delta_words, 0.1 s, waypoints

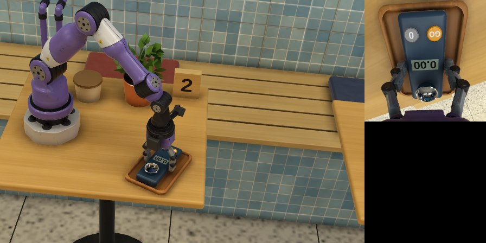R 30 1083 1155, 4 100 8, 89 0 -46, 60. Camera 1108, 5 63 77, 100 -8 0

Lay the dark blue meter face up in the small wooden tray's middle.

R right 0 tipaway 0 open 10
